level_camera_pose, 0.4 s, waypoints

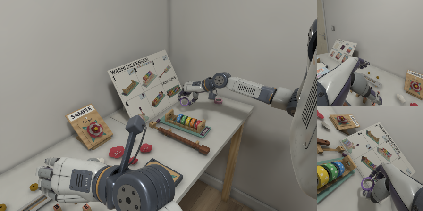R 115 521 950, -28 90 33, -90 -37 23, 26, tips 15 18 124, 15 73 125, 7 45 63, -10 43 56, -22 42 52. L -191 343 340, -34 61 72, 94 30 18, 96, tips 15 12 123, 21 -106 124, 4 -106 125, -13 -107 122, -28 -104 102. Base. Camera 597, -2 50 87, 100 3 0
R529630488472590533410463523026t500500500i500500500m500500500r500500500l500500500 L452586335466561572594530518096t500500500i500500500m500500500r500500500l500500500 B500500500

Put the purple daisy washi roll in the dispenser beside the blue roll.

R521630473459580543412479457011t501508499i501492498
